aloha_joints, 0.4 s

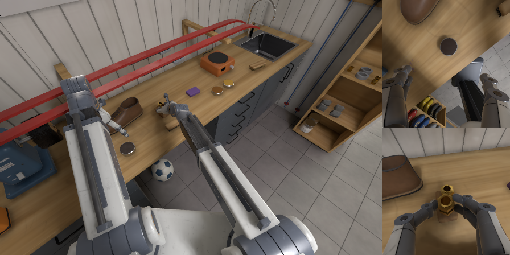R joints -26 79 165 21 -26 64, 722 207 82, 64 50 -58, 61 -79 0, 25, tips 0 -22 145, 12 19 146, -12 21 146. L joints 29 106 23 0 -106 61, 424 377 215, 0 0 -100, 0 -100 0, 126, tips 0 75 145, 12 -74 147, -12 -74 147. Torso joints 688. Camera 36 5 791, 61 3 -79, 5 -100 0
[0.505, 1.849, 0.023, 0.000, -1.850, 1.066, 1.00, 0.000, 0.075, 0.145, 0.012, -0.074, 0.147, -0.012, -0.074, 0.147, -0.459, 1.377, 0.165, 0.373, -0.462, 1.119, 0.20, 0.000, -0.022, 0.145, 0.012, 0.019, 0.146, -0.012, 0.021, 0.146, 0.688]

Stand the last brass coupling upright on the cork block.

[0.505, 1.849, 0.023, 0.000, -1.850, 1.067, 1.00, 0.000, 0.075, 0.145, 0.012, -0.074, 0.147, -0.012, -0.074, 0.147, -0.457, 1.366, 0.166, 0.384, -0.453, 1.107, 0.08, 0.000, -0.011, 0.142, 0.012, 0.011, 0.144, -0.012, 0.014, 0.144, 0.688]
